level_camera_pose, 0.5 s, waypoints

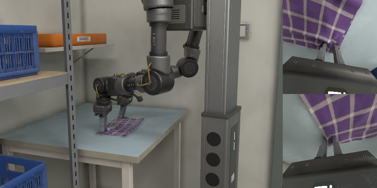R -113 437 1735, -25 96 14, -31 6 -95, 20. L -183 433 1481, -5 100 5, -23 3 -97, 24. Base. Camera 1236, 0 18 98, 100 1 0
R472609684475596514469506405020 L454608620495600505477503403024 B500500500

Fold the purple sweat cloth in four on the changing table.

R473603692476596514475508403020 L445602619494600504463501407024 B500500501
